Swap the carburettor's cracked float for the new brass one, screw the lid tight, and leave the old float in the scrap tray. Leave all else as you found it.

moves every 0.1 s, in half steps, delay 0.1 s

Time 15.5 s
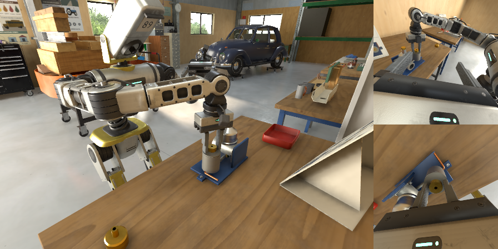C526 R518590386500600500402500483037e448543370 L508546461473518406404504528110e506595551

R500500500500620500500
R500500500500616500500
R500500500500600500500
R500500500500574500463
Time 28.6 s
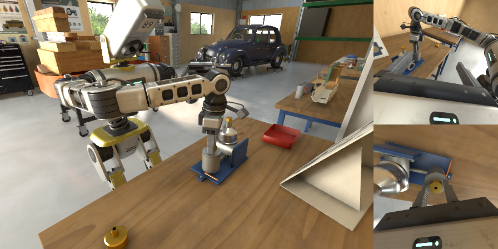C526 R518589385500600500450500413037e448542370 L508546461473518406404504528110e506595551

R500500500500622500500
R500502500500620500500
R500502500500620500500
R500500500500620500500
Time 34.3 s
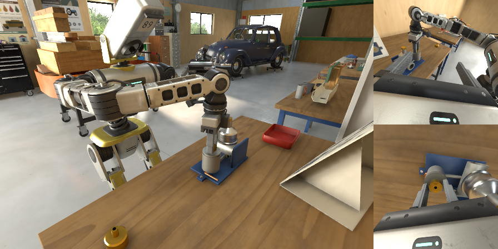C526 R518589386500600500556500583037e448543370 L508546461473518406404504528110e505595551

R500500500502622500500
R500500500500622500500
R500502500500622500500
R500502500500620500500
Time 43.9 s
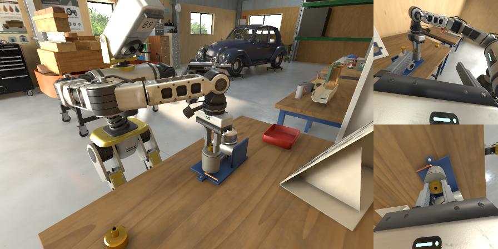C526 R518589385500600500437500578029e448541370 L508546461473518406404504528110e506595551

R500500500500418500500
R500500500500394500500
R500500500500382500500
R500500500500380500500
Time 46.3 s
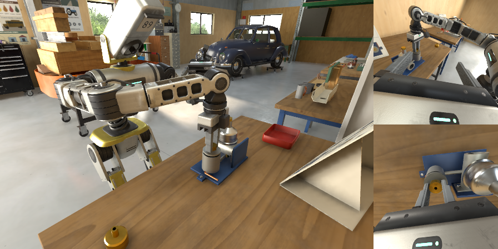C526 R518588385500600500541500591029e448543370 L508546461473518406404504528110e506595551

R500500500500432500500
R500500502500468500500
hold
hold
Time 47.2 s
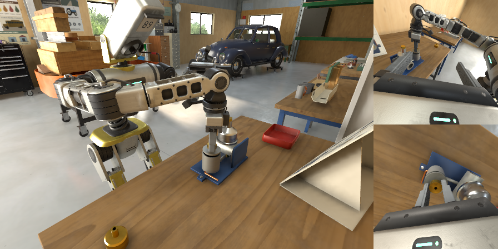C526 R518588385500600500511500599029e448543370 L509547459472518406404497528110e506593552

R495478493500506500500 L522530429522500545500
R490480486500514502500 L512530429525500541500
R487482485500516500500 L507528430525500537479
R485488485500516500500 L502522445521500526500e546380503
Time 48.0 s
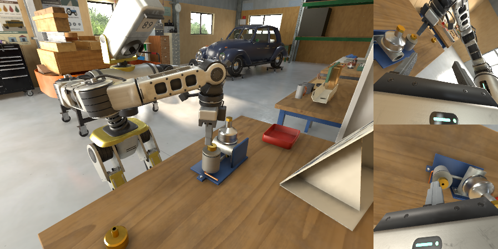C526 R515582382500600500525500597000e445540368 L514556437462527412417448519089e523558555

hold
R502500502500504500540 L500500500
R503500505500508500540
R507500507500514500525
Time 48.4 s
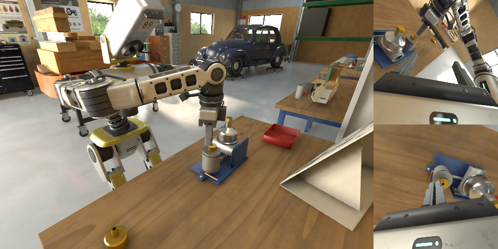C526 R515582382500600500527500596034e445540368 L514556437462527411417448520089e523558555

R510502510500518500500
R512502512500522500500
R510502510500522500500
R509508508500518500500
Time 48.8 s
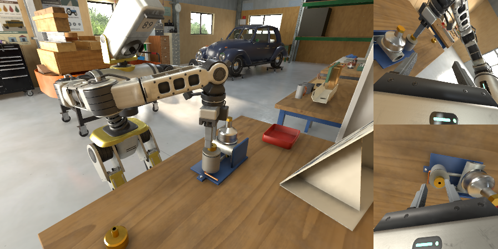C526 R517582384500600500540500592044e448540370 L515556437462527411417448520089e523558555

R507516507500514500500
R503524505
R502528502
R500524498
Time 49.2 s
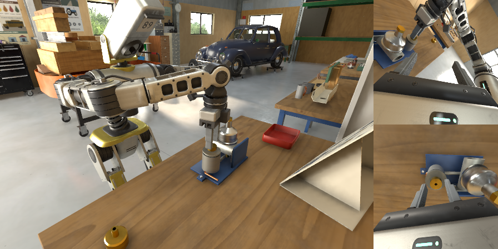C526 R518586385500600500547500588044e448542371 L514556437462527411417448520089e523558555

R500514498
R500506500
hold
hold
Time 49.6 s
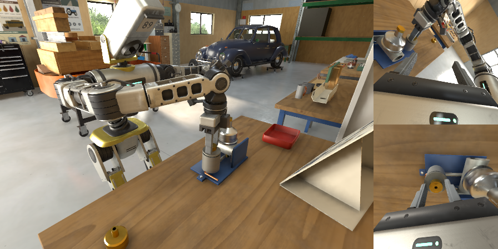C526 R518588385500600500547500588044e448543370 L514556437462527411417448520089e523558555

R500500500500500500460
R500500500500500500460
R498500500500502500471
hold
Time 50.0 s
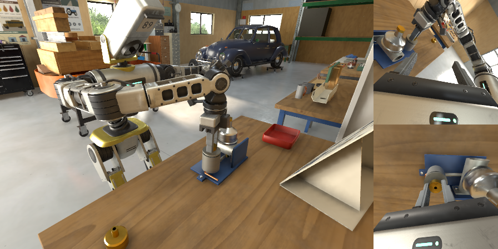C526 R518589385500600500547500588029e448543370 L514556437462527411417448520089e523558555

hold
hold
R500498500500488500500
R500494500500478500500 L500502498
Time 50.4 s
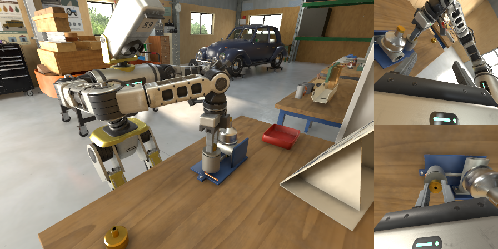C526 R518589385500600500545500589029e448543370 L515556437462527411417448520089e523558555

R498486500500480500500 L502510492505498505500e505488497
R496478497500488500500 L507518487508496512500e510490490
R492472490500506500500 L506528479513494515500e520530471
R485464483500520500500 L502534470521494518500e529560453
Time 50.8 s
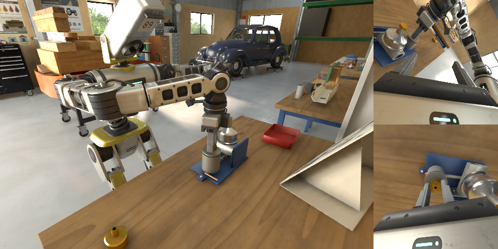C526 R518588385500600500536500593027e448543370 L516559435462529412419443516089e524557554

R473458470498532500500 L496538458526494521497e535562435
R449456446498556500500 L483550440537494521500e544558409
R427466415498580502500 L472556423547492521476e550550377
R491498494500500498500 L491496494500500498500 B500500500
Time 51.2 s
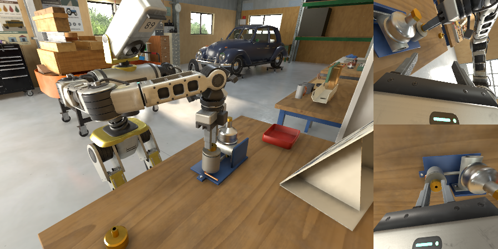C526 R511583378501600500569500572000e440541363 L514571423460545420431428494062e535572533

hold
R532508555 L517490538
L504500503
R498504491
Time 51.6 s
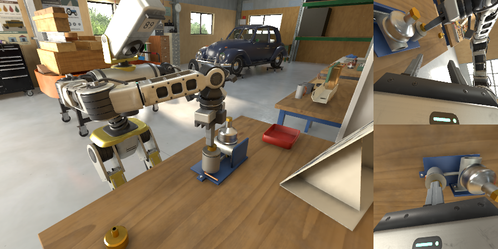C526 R516585386504600504555494584000e445543367 L515567427461539417428431501062e532570540

R497504495 L500498500
L500500500
R498502498
R498500498500502502500
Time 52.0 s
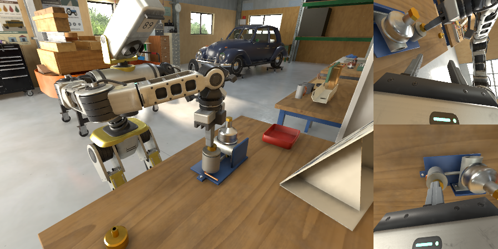C526 R516585386504600504555494584000e445543367 L515567427461539417428431501062e532570540

R500496498500510502540
R502492498502528500540
R502490500502552500540
R502492498502578502513
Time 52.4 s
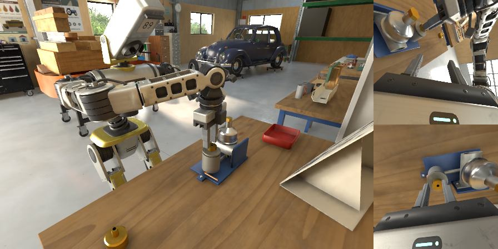C526 R516584385504600504566495575040e445542367 L515567427461539417428431501062e532570540

R502496500501596504500
R504498499501604504500
R504498499500606502500
R502500498500606502500
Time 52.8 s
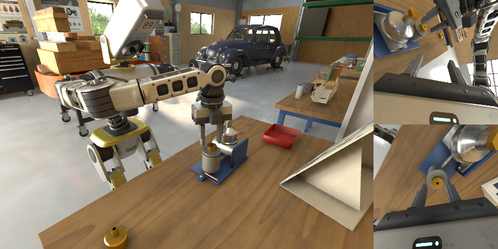C526 R517583385503600502599497513044e446541368 L515567427461539417428431501062e532570540

R502500500502606502500
R502498498504608503500
R502498498502606502500
R502500498501600504500
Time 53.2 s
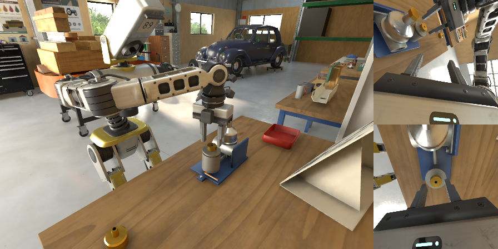C526 R517583385502600501573499431044e447540369 L515567427461539417428431501062e532570540

R502500500501588504500
R502500500500564502500
R502498500500540500500
R500498500500518500500
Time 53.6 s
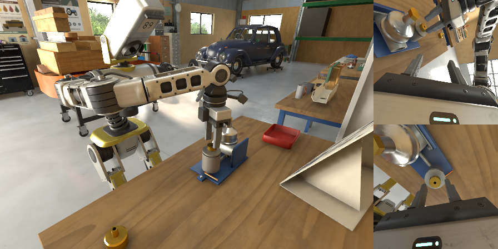C526 R518583385500600500534500406044e448539371 L515567427461539417428431501062e532570540

R500500500500506500500
hold
hold
hold
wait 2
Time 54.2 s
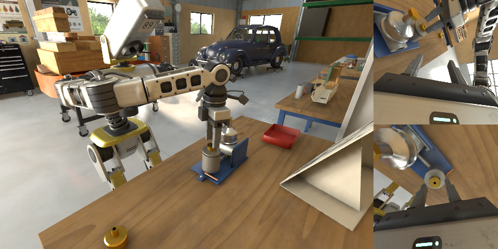C526 R518583385500600500528500404044e448539371 L515567427461539417428431501062e532570540

R500506502
R502514502
R502522502
R502526502
R500524502
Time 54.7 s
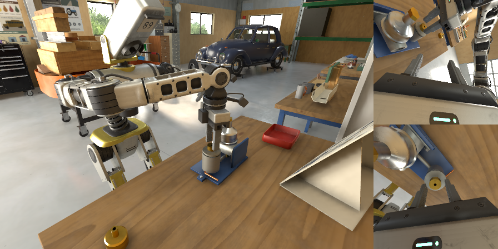C526 R518585385500600500529500404044e448540370 L515567427461539417428431501062e532570540

R500516500500500502460
R500506500500500502460
R500502500500500500468
hold
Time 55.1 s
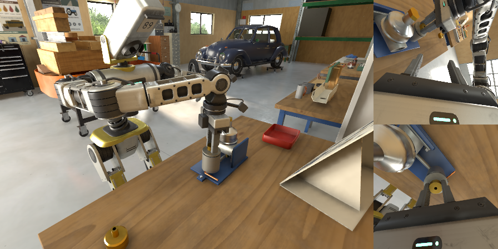C526 R518589385500600500529500404027e448542370 L515567427461539417428431501062e532570540

R500500500500494500500
R500500500500468500500
R500500500500438500500
R500500500500414500500
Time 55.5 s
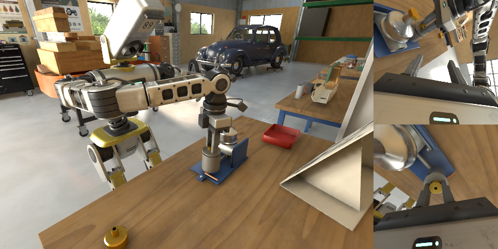C526 R518589385500600500544500410027e448542370 L515567427461539417428431501062e532570540

R500500500500398500500
R500500500500390500500
R500498500500390500500
R500498500500390500500
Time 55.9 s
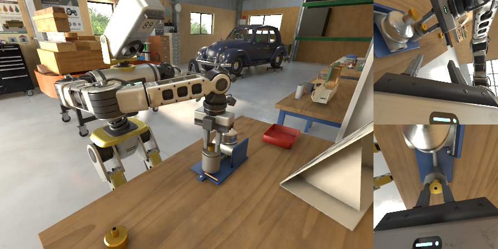C526 R518589385500600500593500464027e448543370 L515567427461539417428431501062e532570540

R500498500500388500500
R500498500500388500500
R500498500500390500500
R500498500500390500500
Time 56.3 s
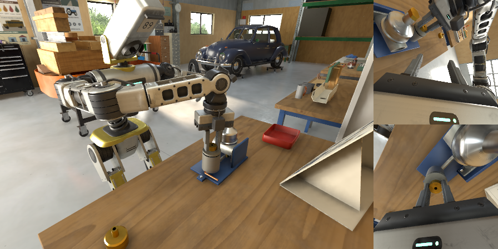C526 R518589385500600500594500535027e448543370 L515567427461539417428431501062e532570540

R500498500500392500500
R500498500500404500500
R500498500500422500500
R500498500500454500500
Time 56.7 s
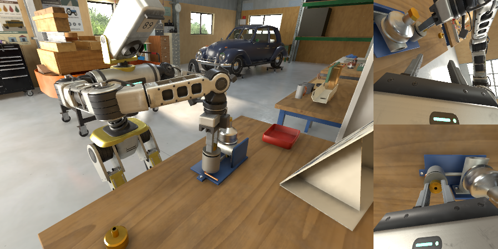C526 R518588385500600500543500590027e448543370 L515567427461539417428431501062e532570540

hold
R500500500500498500500
hold
hold
R500496500
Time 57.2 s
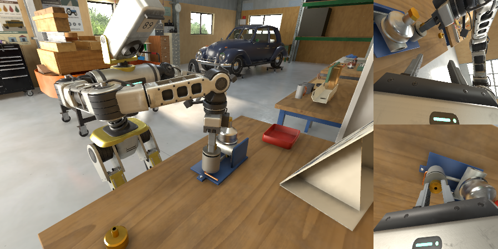C526 R518588385500600500523500597027e448543370 L515567427461539417428431501062e532570540

R500492500
R500486500
R498480500 L500500498
R493474493500508500500 L500504492504496499500
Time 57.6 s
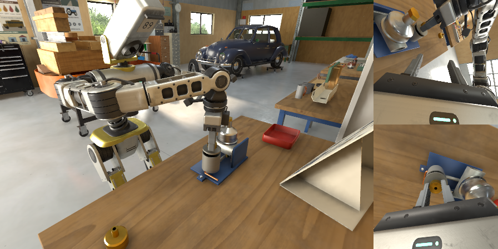C526 R518586385500600500523500597027e448542370 L515567427461539417428431501062e532570540

R485472483500518500500 L499508484507492495500
R468480463500538500500 L500512467512486488500
R451492446500556500500 L501518453519478483500
R434512428500574500500 L501522439523472478500
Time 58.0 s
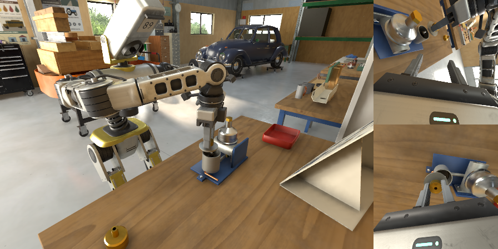C526 R512582378500600499548500588027e442540365 L515570420473550418424437487062e536571531

R426530419502584500500 L505524434525468474486
R424548416502590500500 L507522432527466475500
R428558419500592502500 L509522430527464475486
R433566426500590502500 L509522432526464472500
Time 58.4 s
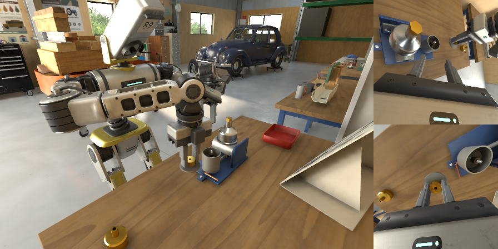C526 R496591361500600500592500540027e425545354 L516575405503568426420457458034e541570505

R438570431500586500500e434528473 L508522434526464472487
R448566443500574500500e443524481 L508524436528464473500
R460558456500558500500e459520488 L510528439527466475497
R477544473500538500500 L510530447523470476500
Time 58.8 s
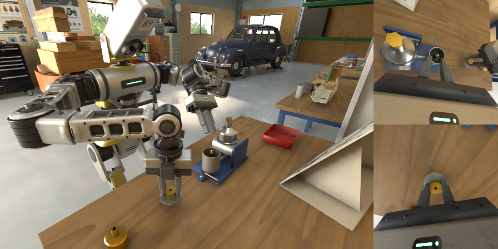C526 R486604349500600500600500491027e415550350 L518579393531576443427480434018e540565484

R488526488500520500500 L508524457518474479500e466472420
R496512497500508500500 L505516472513482486500e476468446
R498506498 L505512485510488492500e486472469
R500502500
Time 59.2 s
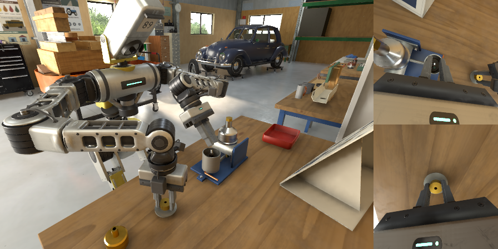C526 R483609346500600500597500477027e411553349 L520584385550577460439499421018e532558464

hold
L500502500500500500500
hold
hold
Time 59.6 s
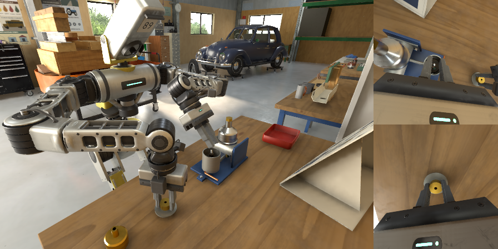C526 R483609346500600500597500477027e411553349 L520585384551577461439500420018e532557464

hold
L500508500
R500502500500500500500 L500518500
L500528500
L500532500
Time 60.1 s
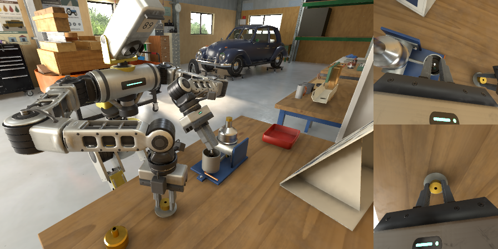C526 R483609346500600500597500477027e411553349 L520588384551577461439500421018e532559464

L500532500
L500530498
L500524500
L500514500
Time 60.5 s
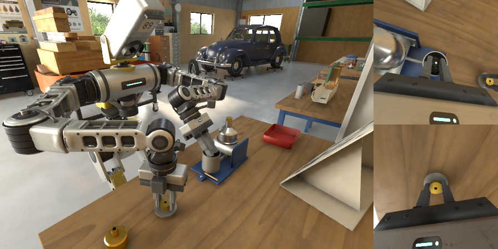C526 R483609346500600500597500477027e411553349 L520594384551577461439500421018e532562465

L500506500
hold
hold
L500500500500500500481
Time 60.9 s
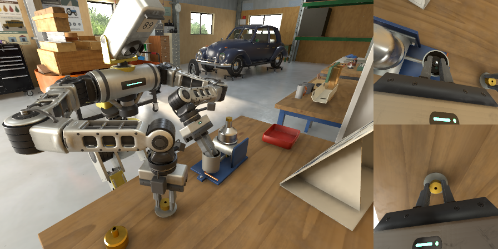C526 R483609346500600500597500477027e411553349 L520595384551577461439500421018e532563465

hold
hold
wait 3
R500502500500500500517
hold
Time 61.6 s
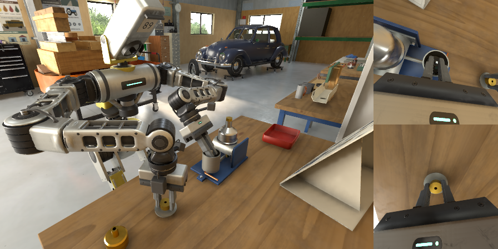C526 R483609346500600500597500477036e411553349 L520595384551577461439500421012e532563465

hold
hold
R500496500 L500496500
R500490500 L500490500
R498480498498508498500 L500478500
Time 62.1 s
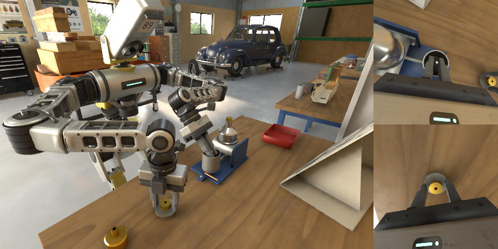C526 R483609346500600500597500477044e411553349 L520595384551577461439500420012e532562465

R495470493495522495500 L500466500
R488466488491538492500 L498452500
R483466482488556488500 L498444500
R476470477487572483500 L502438498
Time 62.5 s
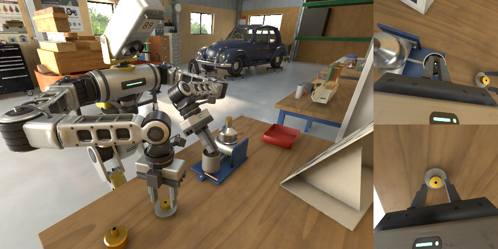C526 R482604345503600496592496462044e408551348 L520588384551577461439500421012e532559464

R470476474488580479500 L504438499e501450496
R466480473489584473497 L515440497e504444503
R466482473490586469500 L533442496500498500500e504454509
R464484473492584468500 L557450501500496500500
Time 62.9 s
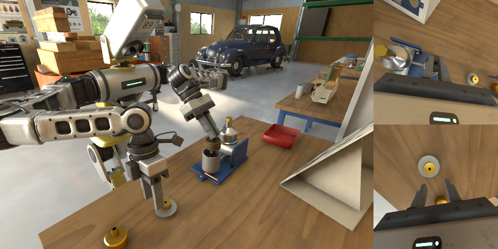C526 R475597339514597481548476416041e394549347 L522573384551577461439500420012e532547464

R464486473495582464500 L580462507500494500500
R464482473497582461500e438498506 L598472519500494500500
R462486474500580457500 L607488535500494500500
R463488472500578455497 L607502547498494500500
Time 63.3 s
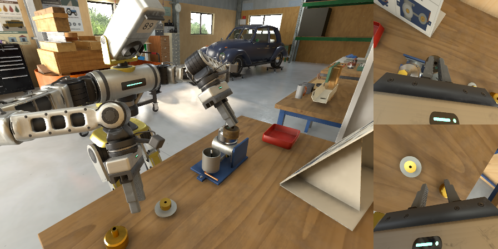C526 R468595334522592468492469405041e384550348 L537566386552577463442500418012e535545469

R462490474503578452500 L605512557500494500500
R466488475505570452500 L602516564500494498500
R470490478504560456500 L599520570500492500500
R477494483502546466500 L594526571500492500500
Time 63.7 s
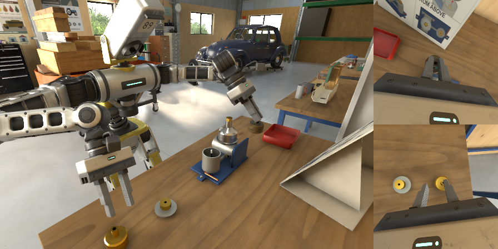C526 R460591327532582453430487430038e369552352 L562568399554577466447500415012e542548488

R484496489503530476500 L592528573500492500500
R491498494503516486500 L589532576500494500500
R496500497501508494500 L587534578500494500500
L583540579500494498500
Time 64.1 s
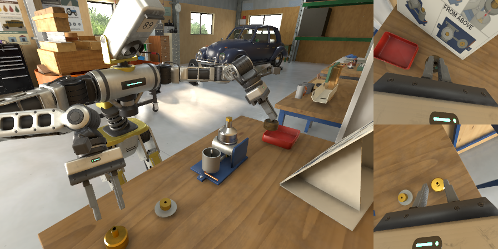C526 R457591325535578448417500445038e366553353 L580574413555577468451500413012e544551500

R500500500 L578544580500492498500
L571542577
L558540568500494500500
L542534555
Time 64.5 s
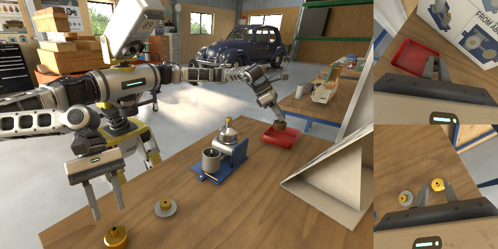C526 R456591325534578447416500446038e366553353 L598584432557577471455500411012e543556516

L525524537500496500500
L513512519
L505506507
hold
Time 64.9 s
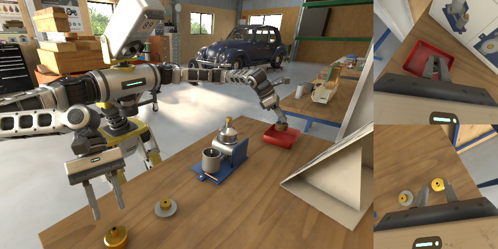C526 R456591325534578447416500446038e366553353 L603588439558577473457500410012e542557519

hold
hold
L498508500
L498520500
L500536500e499502504
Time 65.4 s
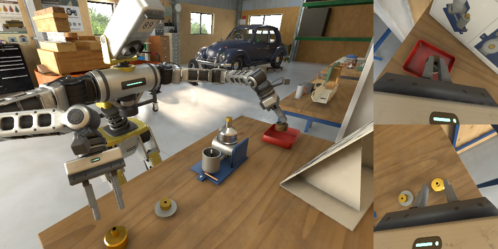C526 R456591325534578447416500446038e366553353 L603590439558577473457500410012e542558520

L500546500e497510506
L500542500e497512504
L500534500
L500522500
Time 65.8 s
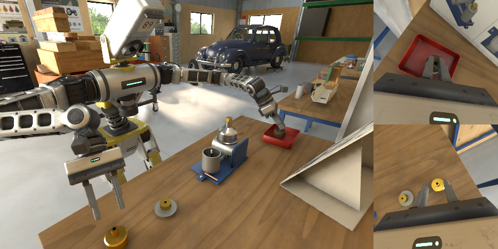C526 R457591325534577447416500446038e366552353 L603598439558577473457500410012e542559520

L500510500
L500502500
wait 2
R503508496
R503516493
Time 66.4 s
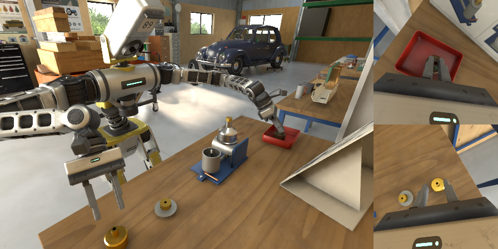C526 R456591325534578447416500446038e366552353 L603600439558577473457500410012e541560520

R507530487
R511538484
R511538486
R506532491
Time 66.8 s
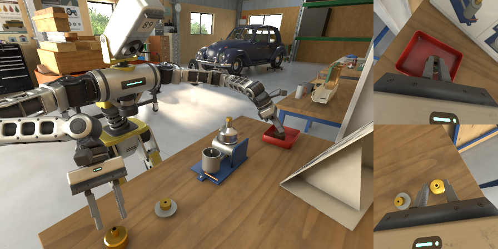C526 R458596323534578447416500446038e367554352 L603600439558577473457500410012e541560520

R501520496
R500512500
hold
hold
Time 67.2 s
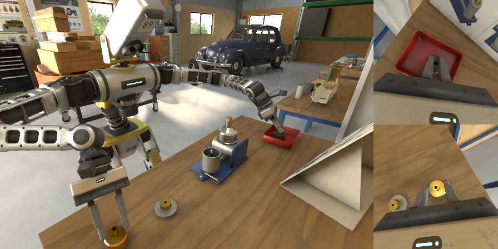C526 R459602322534578447416500446038e368555352 L603600439558577473457500410012e541560520

hold
R500500500500500500462 L500502500500500500517
hold
hold
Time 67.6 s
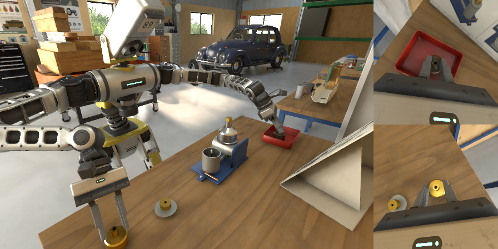C526 R459602322534578447416500446013e368555352 L603601439558577473457500410029e541560520

hold
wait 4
R504492503500498500500 L500492500
R509484508500496500500 L498480502
R520472522502490502500 L486460508498500498500
